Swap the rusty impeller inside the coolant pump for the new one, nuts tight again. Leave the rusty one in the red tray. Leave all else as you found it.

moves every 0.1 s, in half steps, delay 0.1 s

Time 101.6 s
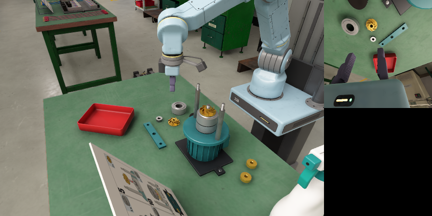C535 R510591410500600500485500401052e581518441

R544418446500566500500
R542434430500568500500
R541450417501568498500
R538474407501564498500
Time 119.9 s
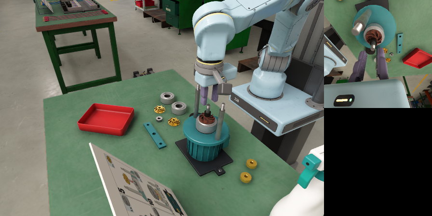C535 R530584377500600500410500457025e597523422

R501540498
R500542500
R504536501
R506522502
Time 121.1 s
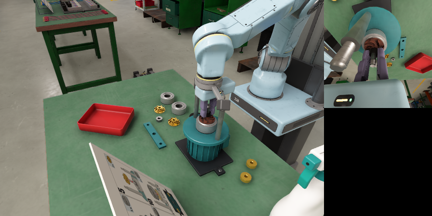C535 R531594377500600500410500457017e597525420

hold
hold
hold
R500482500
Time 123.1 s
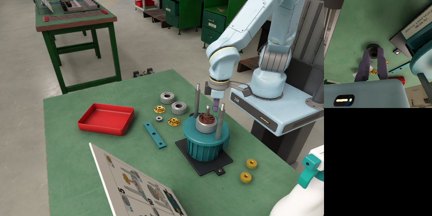C535 R546616409500600500484500401016e600510440

R502584505500490500500e466534459
R502560501e474526473
R500534500
R500514500
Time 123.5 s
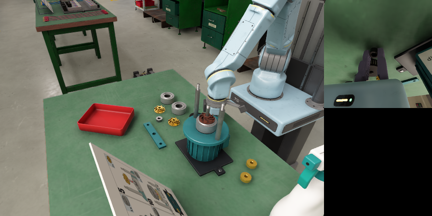C535 R547632410500600500492500400016e593517433

hold
hold
R500502500500500500510
R500502500500500500508
hold
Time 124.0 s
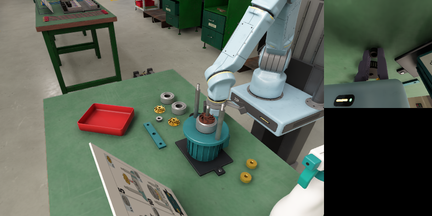C535 R547633409500600500492500400016e592518432

hold
hold
hold
R499486497
R498466493
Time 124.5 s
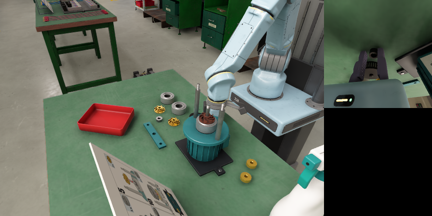C535 R547633409500600500492500400024e592518432

R498438489500506500500
R498416482500514500528
R496404471500526500500
R496404460500536500500
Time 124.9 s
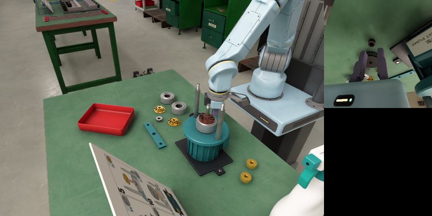C535 R546621407500600500487500401025e598514436

R493406450502544501500
R492408448502548501500
R488410442500550500500
R481414439500552500500
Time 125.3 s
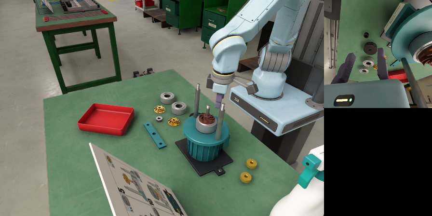C535 R545600397500600500457500410052e605511437

R469422437500556500500
R455432433500558500500
R438458439500554500500
R428486449500548500500
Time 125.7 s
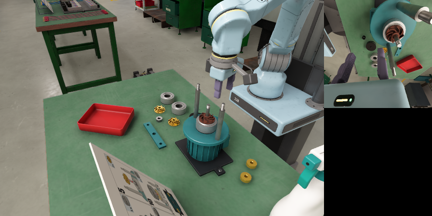C535 R539582384500600500424500434052e604515430

R442512462498534499500
R464524477498520499500
R482518491
R493510497
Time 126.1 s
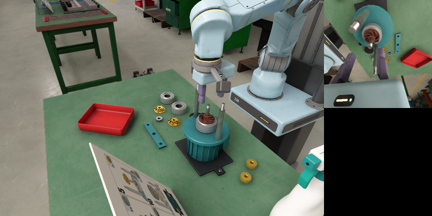C535 R528582376500600500410500456052e595525421

hold
hold
R501520498
R501540498
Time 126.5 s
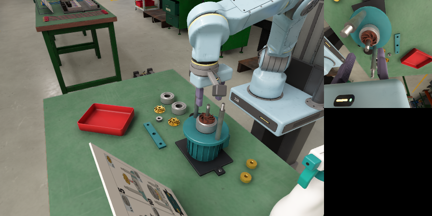C535 R527584375500600500410500457052e594526421

R500556500
R502560501
R506546502
R507530503
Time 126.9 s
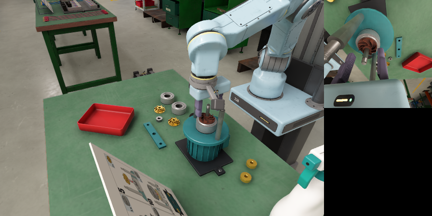C535 R527594375500600500410500457052e594528418

R505514504
hold
R502502501502500501460
R502502501502500501460
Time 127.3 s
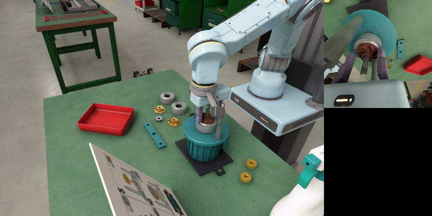C535 R528598376500600500410500457052e595528418

R502500501500500500460
R502500501500500500490
R502500501500500500490
R502500501501500498490
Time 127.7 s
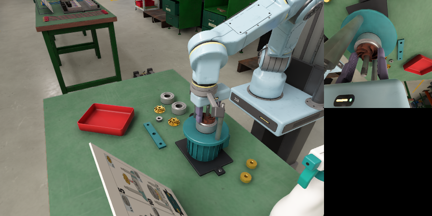C535 R528598376499600500410499457045e595528418

hold
R502500501500500500500
hold
hold
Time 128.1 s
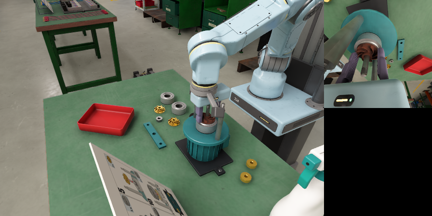C535 R528598376500600500410500457044e595528418

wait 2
R500494500
R500486500
R500480500
R500480500
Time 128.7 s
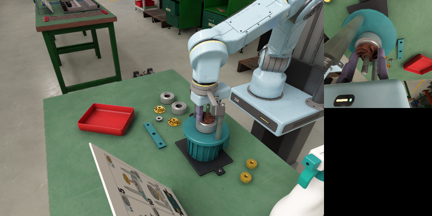C535 R528597376500600500410500457044e595528418

R500486500
hold
R500496500
hold
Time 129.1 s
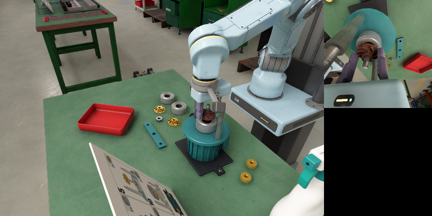C535 R528595376500600500410500457044e595527419

R502494501
R502480501
R500462500
R500448500
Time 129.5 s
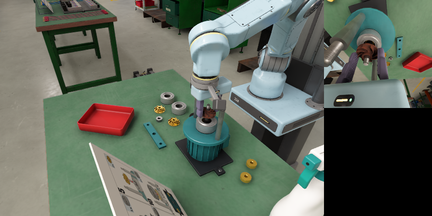C535 R528592376500600500410500457044e595527419

R499440502e502494507
R494426504501496498500e496492511
R488416508501488498500e483492517
R468426522500472500500
